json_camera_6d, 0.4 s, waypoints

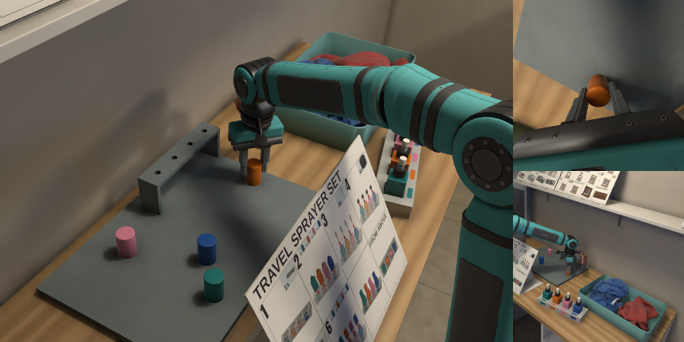R -6 -8 1225, -5 77 63, -95 17 -28, 36. Base. Camera 824, 5 -77 -63
{"arm": {"position": [-0.006, -0.008, 1.225], "rotation": [0.321, 0.611, -0.724, -0.946, 0.168, -0.279], "gripper": 0.036}, "base": [0.000, 0.000, 0.000]}

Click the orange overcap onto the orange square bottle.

{"arm": {"position": [-0.006, -0.020, 1.216], "rotation": [0.321, 0.610, -0.725, -0.946, 0.167, -0.278], "gripper": 0.026}, "base": [0.000, 0.000, 0.000]}
